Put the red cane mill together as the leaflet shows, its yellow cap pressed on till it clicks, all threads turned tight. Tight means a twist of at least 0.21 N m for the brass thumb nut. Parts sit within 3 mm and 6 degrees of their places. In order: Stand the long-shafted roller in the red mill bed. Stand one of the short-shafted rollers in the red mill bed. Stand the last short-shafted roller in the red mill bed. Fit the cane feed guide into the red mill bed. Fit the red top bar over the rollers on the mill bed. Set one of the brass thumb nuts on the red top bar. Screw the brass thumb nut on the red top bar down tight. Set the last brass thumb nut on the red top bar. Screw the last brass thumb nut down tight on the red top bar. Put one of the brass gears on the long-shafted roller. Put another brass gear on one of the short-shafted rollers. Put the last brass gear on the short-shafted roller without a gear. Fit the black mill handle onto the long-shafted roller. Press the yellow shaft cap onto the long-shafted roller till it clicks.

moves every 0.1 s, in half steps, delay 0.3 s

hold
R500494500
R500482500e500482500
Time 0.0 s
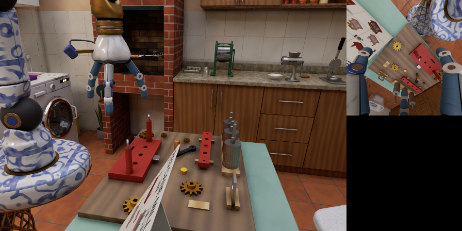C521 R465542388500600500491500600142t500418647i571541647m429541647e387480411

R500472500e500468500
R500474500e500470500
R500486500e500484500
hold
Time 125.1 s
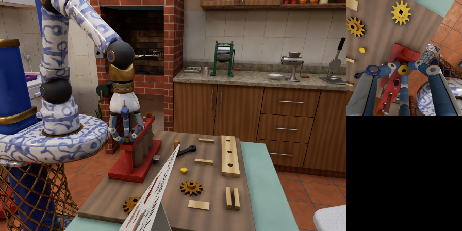C521 R466581413501600501404501526022t500481646i516509646m483510647e407479453

R499500502499394502500t500498500i502501500m498502500e492500487
R500500500500394500500t500499500
R498500499500394500500m499501500
R500500500500394500500i501501500
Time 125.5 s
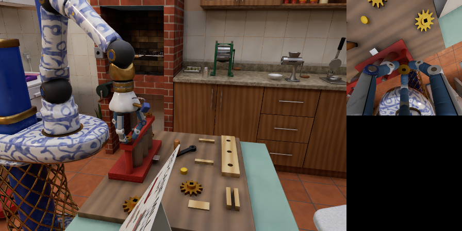C521 R466580413501600500411501455026t500478646i518509646m481511646e406479452

R500500500500394500500
R500500500500394500500t500499500m499499500
R500500500500392500500i501501500
R500500500500392500500
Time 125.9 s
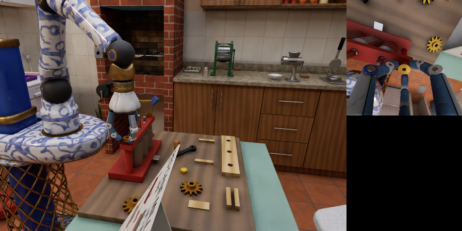C521 R466580413500600500471500404029t500478646i520510646m480513646e404479450

R500500500498394499500
R500500500498394499500
R500498500500394500500
R500498500500394500500e491502484
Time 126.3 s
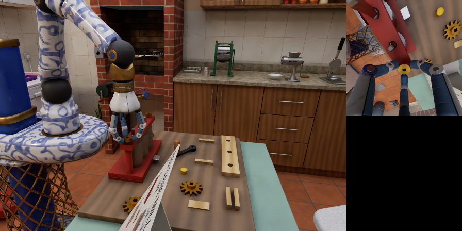C521 R466581413501600500550500413031t500477646i521511646m479512646e404479449

R500500500500394500500
R498500499499394502500
R500500500497394501500
R500500500498392499500
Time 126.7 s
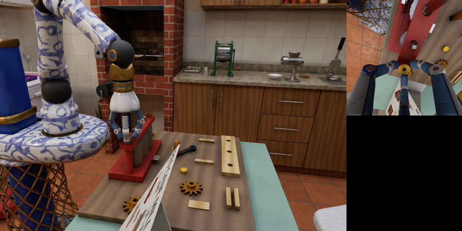C521 R466580413501600500597499476031t500477646i521512646m479512646e402479447

R500500500500392500500
R500500500500394500500
R500500500500394500500e488506482
R500498500500394500500
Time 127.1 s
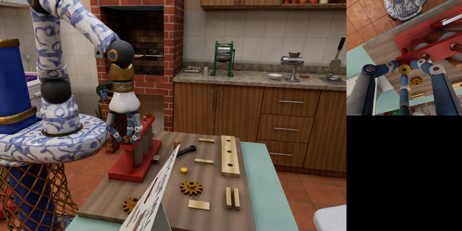C521 R466580413501600500584499554031t500477646i521512646m479512646e401479445

R500498500498394499500
R500500500498394499500
R500500500497394501500e487508474
R500500500500402500500
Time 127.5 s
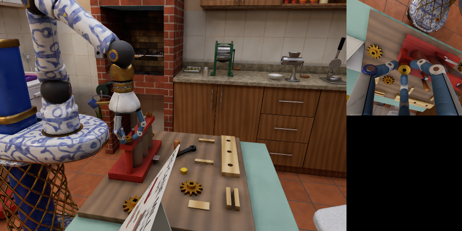C521 R466580413501600501519499598031t500477646i521512646m479512646e399481441

R500500500500438500500
R500500500
hold
hold
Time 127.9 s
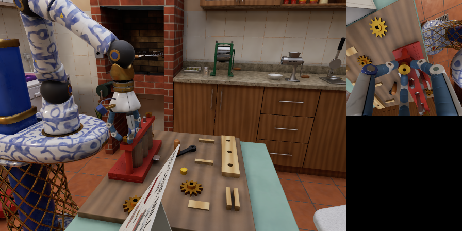C521 R466580413501600501444500583031t500477646i521512646m479512646e396482436

R500500500500500500500
hold
Rt500504500i496498500m504498500
R498500499500504500500
R498500499500512500500m504498500
R500500500500522500500t500504500i496498500m500501500
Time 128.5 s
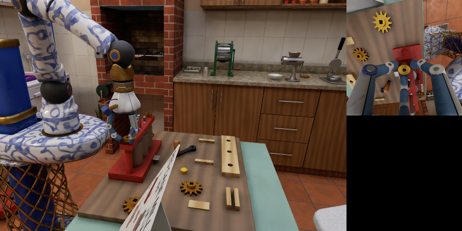C521 R466580413501600500436500577031t500477646i521512646m479512646e396482435

R500500500500546500500t500502501i496498500
R500500500500578500500t500504498i494497497m507495497
R500500500502598501500t500508496i488494494m514490493
R500500500502604501500t500514492i482491489m520486488
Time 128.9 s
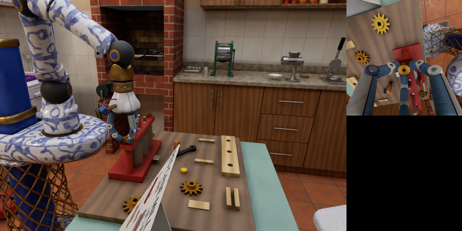C521 R466581413501600500443500582025t500480646i518510647m482511647e396482436

R500498500500606500500m519487489
R500498500500606500500
R501498498500606500500m517487490
R499498497500606500500t500513494
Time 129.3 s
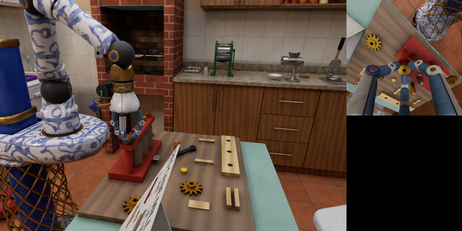C521 R466581413500600501507499600022t500482646i516508646m483511646e399481440

R500498500500606500500i482492490
R500498500500606500500
R499498497501604498500
R499498497501604498500e502498504
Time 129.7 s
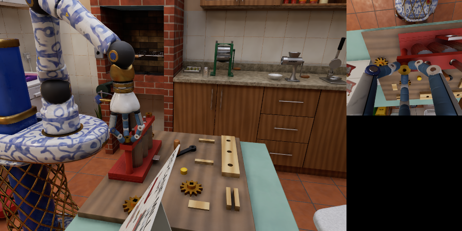C521 R466581413501600500577499564021t500482645i517508646m484511646e401480444

R499498497502606501500
R499498497502606501500
R500498500500606500500i480493490
R498498499500606500500
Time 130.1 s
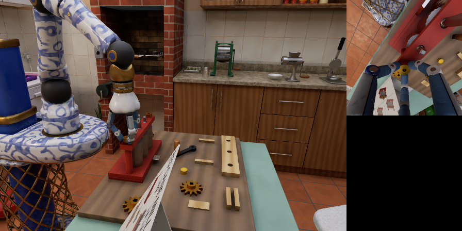C521 R466581413501600500599499489021t500482646i517508646m484510646e402479446

R499498497501606498500
R499498497500606500500m515487491
R498498499500606500500
R498498499500606500500
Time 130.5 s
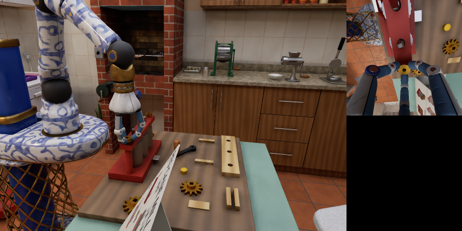C521 R466581413501600500561500421021t500482646i517508646m484510646e404479448

R498498499503604499500
R498498499503604499500
R498498499500606500500
R498498499500606500500t500514493i483493490m517489490e499500502
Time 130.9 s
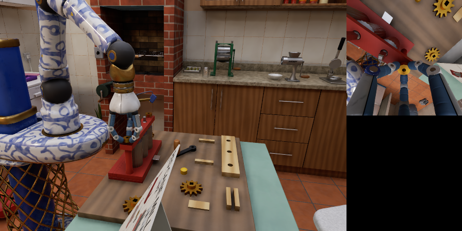C521 R466581413501600500485500401021t500481646i516508646m483509646e405479450

R498498499500606500500
R500498500500606500500
R500498500500606500500
R500498500502606501500
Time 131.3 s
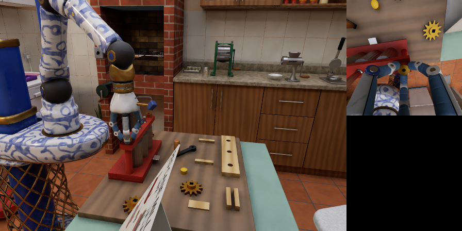C521 R466581413501600501419501442021t500481646i515509646m482509646e406479451

R500498500500582500500
R500498500500538500500
Ri484492491m518489490
hold
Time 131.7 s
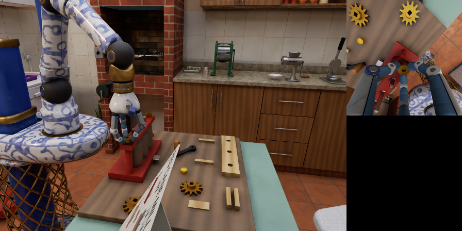C521 R466581413501600501402501518021t500481646i515509645m482509646e407479452

hold
R500498500498490499500t500507497i492496496m510494496
R500496500498476499500t500501500i499500500m500499500
R500498500500442500500t500499500i501500500m499500500
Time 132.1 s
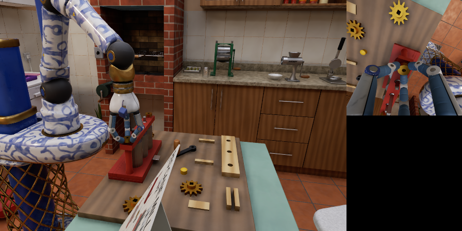C521 R466581413501600501406500535021t500481646i515509646m482509646e407479453

R500498500499410502500t500498500i501500500m499501500
R500498500497396501500t500498499i502500499m499502499
R500500500500394500500
R500500500500394500500t500499500m499501500
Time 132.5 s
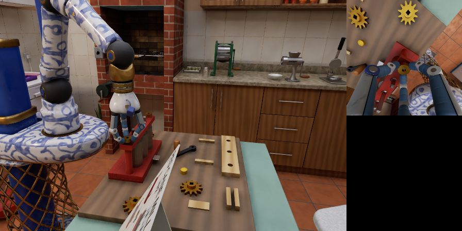C521 R466581413501600501400501503025t500480646i516511646m480509647e406479453

R500500500500394500500
R499500502500394500500i502501500e491500489
R500500500500392500500i502501501m500501500
R498500499498392499500
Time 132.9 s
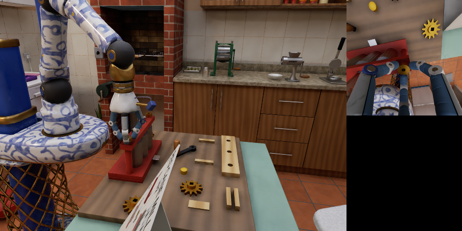C521 R466581413501600500428501430028t500478646i517511645m479511646e406479452

R500500500498394499500t500499500i502500501
R500500500500394500500
R500500500500394500500i501500500
R500500500500394500500
